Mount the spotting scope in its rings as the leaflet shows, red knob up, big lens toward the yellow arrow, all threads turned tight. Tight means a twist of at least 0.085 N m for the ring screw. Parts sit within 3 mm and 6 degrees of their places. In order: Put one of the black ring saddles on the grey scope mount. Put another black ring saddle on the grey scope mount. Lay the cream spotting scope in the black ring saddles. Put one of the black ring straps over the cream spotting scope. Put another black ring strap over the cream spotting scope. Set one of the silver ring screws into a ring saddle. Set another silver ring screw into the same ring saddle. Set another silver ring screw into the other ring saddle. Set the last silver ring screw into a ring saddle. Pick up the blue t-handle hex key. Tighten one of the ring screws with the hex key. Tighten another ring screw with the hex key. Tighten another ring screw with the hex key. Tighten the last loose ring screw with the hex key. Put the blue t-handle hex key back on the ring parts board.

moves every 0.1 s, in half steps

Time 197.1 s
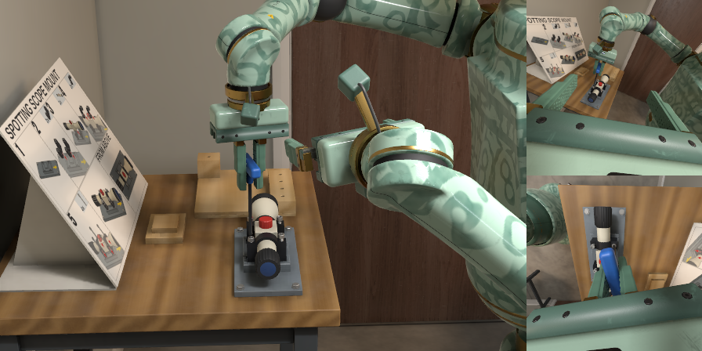C522 R492633559499600499408499462015e523571625 L522590491477519596596490525110e593622431

R503500500501394498500
R502500501501414498500
R500498500500450500500
R500498500500482500500
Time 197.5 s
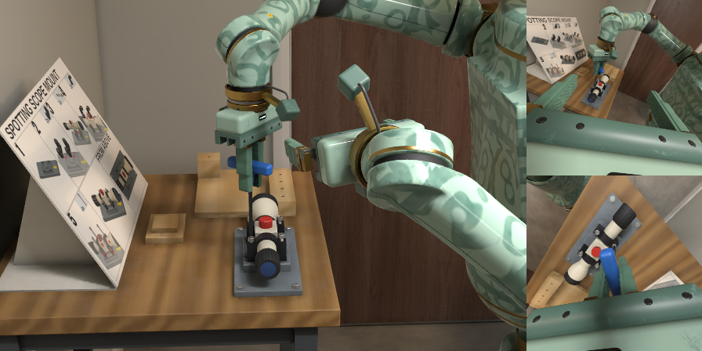C522 R493633559500600499447499415015e523570625 L522590491477519596596490525110e593622431

hold
hold
R500504503
R500508503
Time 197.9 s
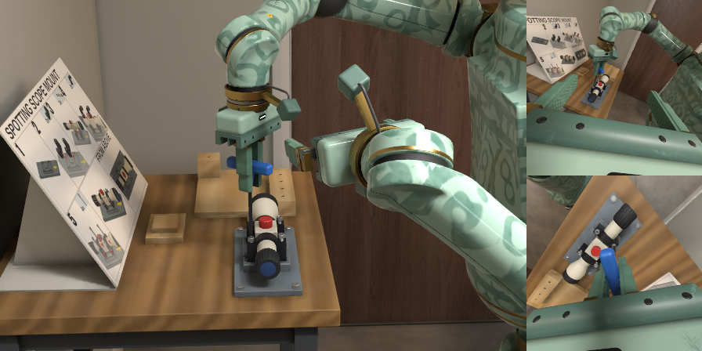C522 R493634559500600499448499415015e523570625 L522590491477519596596490525110e593622431

R500508503498502499500
R502506501498508499500
R502506501500536500500e496514502
R501504498500568500500
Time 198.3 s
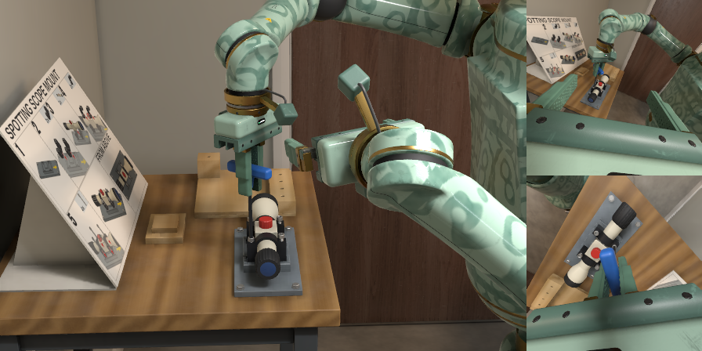C522 R492635559500600499438499421015e523572625 L522590491477519595596490525110e593622431

R500502500500596500500
R500502500500612500500
R500502500500618500500
R500502500500620500500
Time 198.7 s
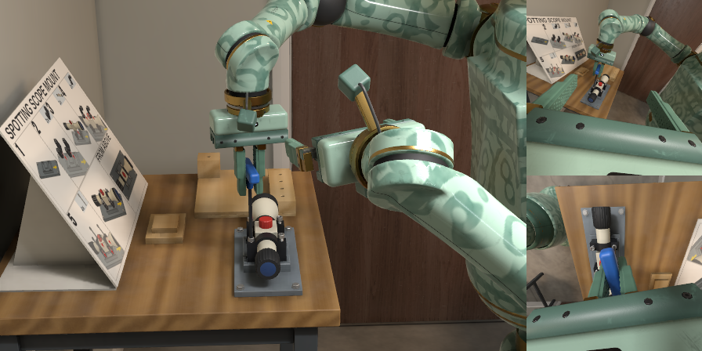C522 R492635559500600499401500487015e522574625 L522590491477519595596490525110e593622431

R500500500500622500500
R500500500500622500500
R500500500500622500500
R500500500500622500500
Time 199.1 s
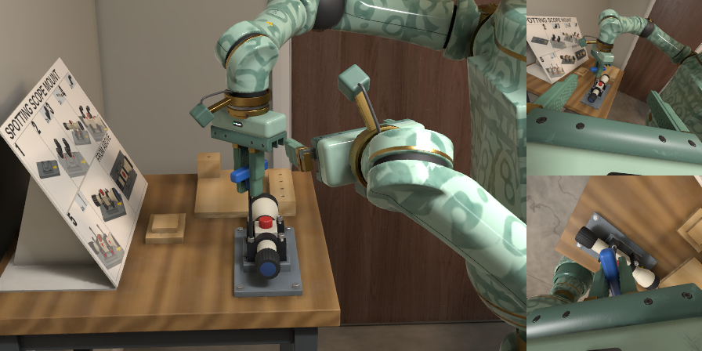C522 R492636559500600500428500570015e522576626 L522590491477519596596490525110e593622431

R499500502499620502500e496520505
R500500503499620502500
R500500503500622500500
R500500500500622500500
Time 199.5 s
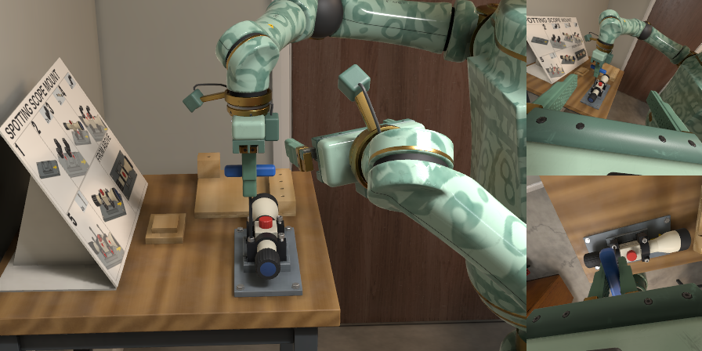C522 R492636560500600499509501600015e521580626 L522590491477519595596490525110e593622431

R500500500500622500500
R502500501502620501500
R502500501500620500500
R500500503500620500500e497528500
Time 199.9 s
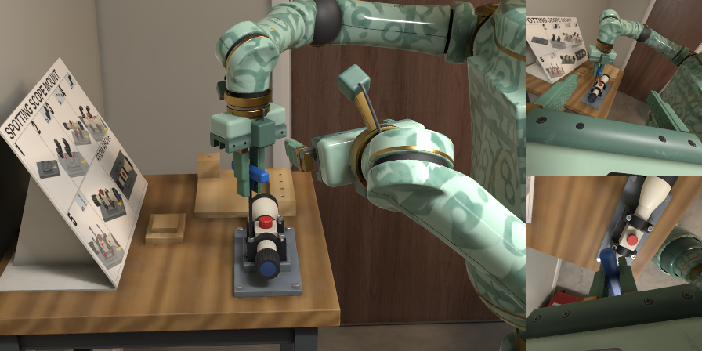C522 R492636560500600500583500555015e521583626 L522590491477519596596490525110e593622431

R500500503500622500500
R500500500500618500500
R500502500500606500500
R500502500500590500500
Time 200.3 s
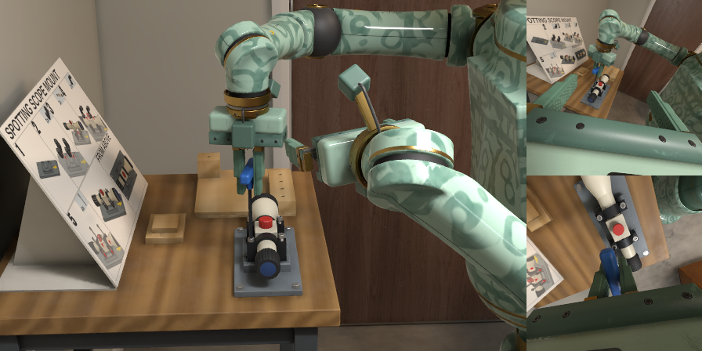C522 R492636560500600500597500474015e521588626 L522590491477519595596490525110e593622431

R502502501500574500500
R502500501500562500500
R500500500500546500500
R500500500500534500500
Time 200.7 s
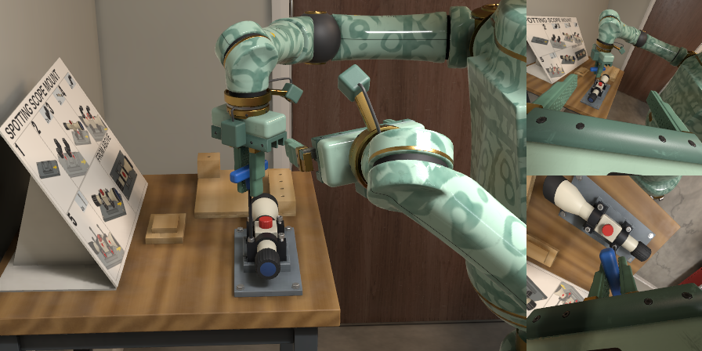C522 R492636560501600500576500435015e520591626 L522590491477519595596490525110e593622431

R500500500500520500500
hold
hold
R502500501500490500500
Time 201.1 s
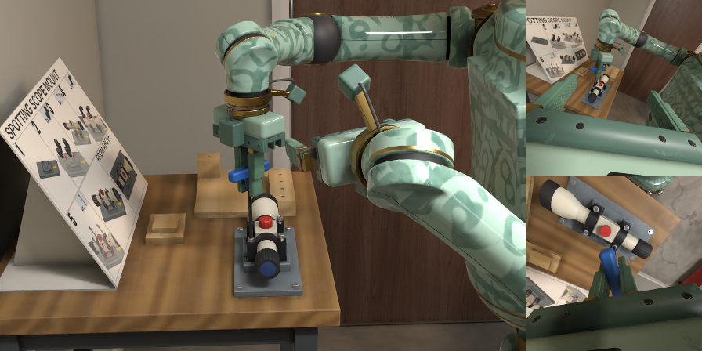C522 R493636560501600500571500429015e520591626 L522590491477519595596490525110e593622431

R502498501499478502500
R502492501500480500500
R500484500500482500500
R500482500502458501500
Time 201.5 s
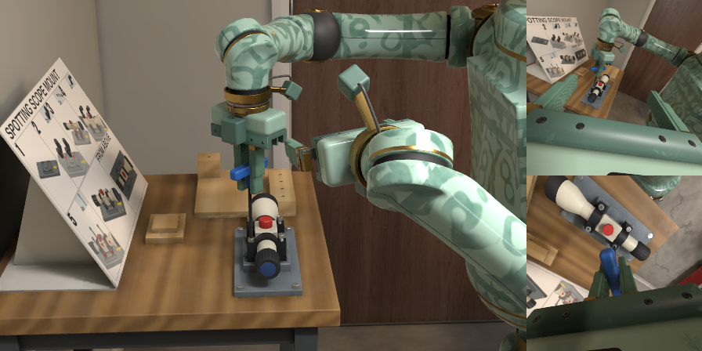C522 R492634560500600500580499439015e521589626 L522590491477519596596490525110e593622431

R502482501502426501500
R502482501500404500500
R502482501500392500500
R502482504500386500500
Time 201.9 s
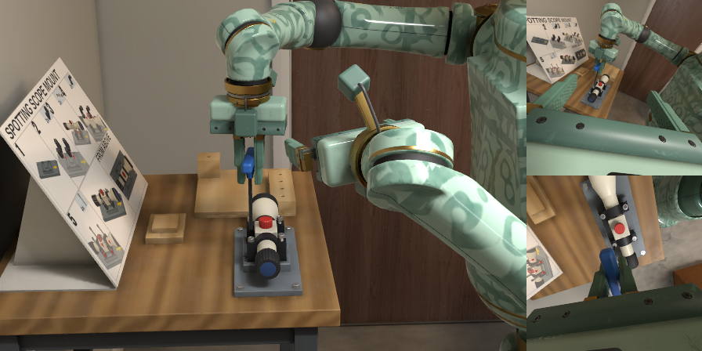C522 R493631560500600500600500501015e521583626 L522590491477519596596490525110e593622431

R504484508500384500500
R508488513500384500500
R513492517500384500500
R515496521500384500500
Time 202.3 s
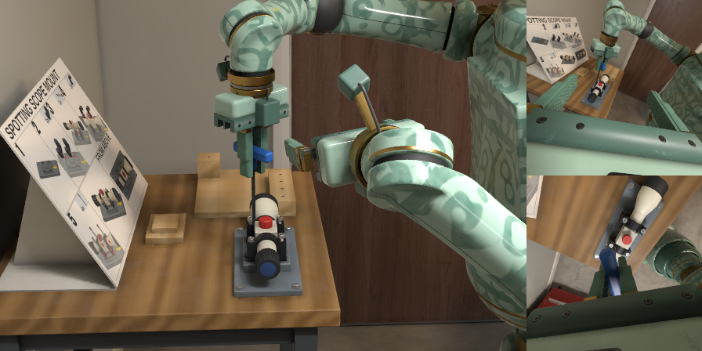C522 R494628562499600500565501576015e522577629 L522590491477519596596490525110e593622431

R516496522500384500500
R518498526502384501500e506490529
R520498527502384501500
R521500528500384500500
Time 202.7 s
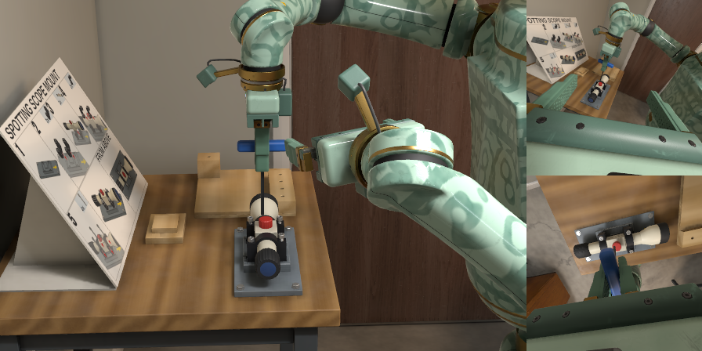C522 R497628567498600500485500599015e523574636 L522590491477519596596490525110e593622431

R520500527501384498500
R518498526501384498500
R518498526500386500500
R516500522500384500500
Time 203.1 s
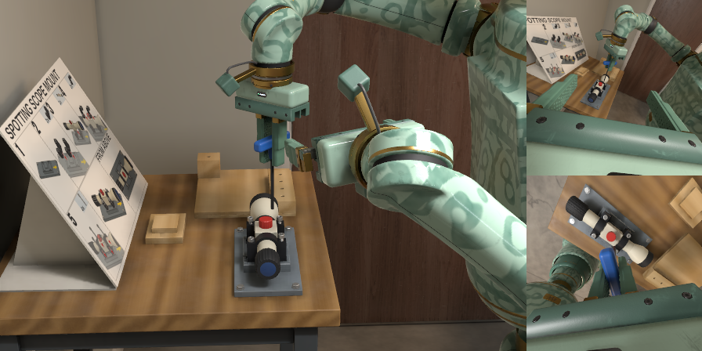C522 R501628573499600499416500554015e525571642 L522590491477519596596490525110e593622431

R516504519500384500500
R512506514500384500500
R507508510502384501500
R505508506503384500500
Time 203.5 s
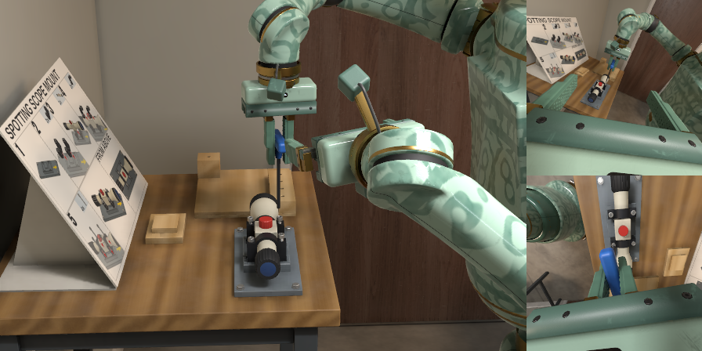C522 R504630576499600499404499471015e527569645 L522590491477519596596490525110e593622431

R503508502501386498500
R502508501500398500500
R500508500500416500500
R502504501500452500500
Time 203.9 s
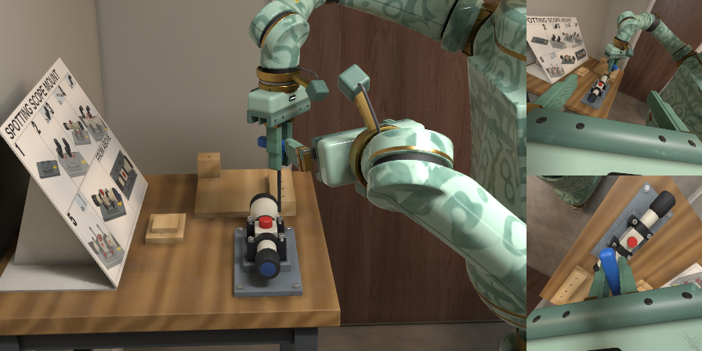C522 R504632576500600499449499414015e527567645 L522590491477519596596490525110e593622431

R500502500500482500500
R500500500
hold
hold
R502504501
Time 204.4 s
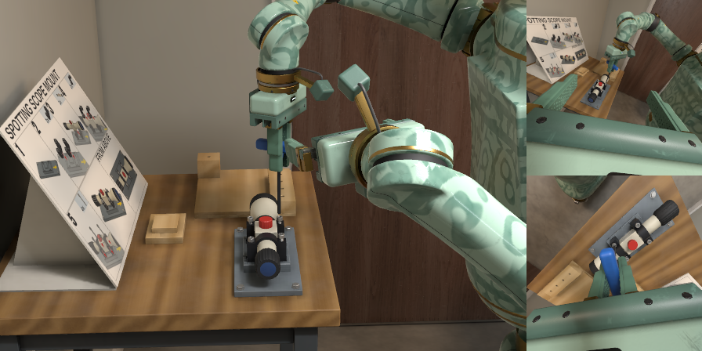C522 R504632576500600499456499410015e527567645 L522590491477519595596490525110e593622431

R500508500501500498500
R500510500501502498500
R501508498500510500500
R503506500500546500500
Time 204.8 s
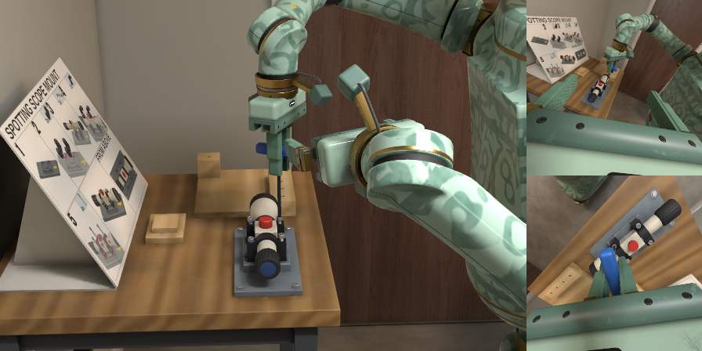C522 R504634576501600499453500412015e527568644 L522590491477519595596490525110e593622431

R502504501500584500500
R500502500500608500500
R500502500500618500500
R500500500500620500500
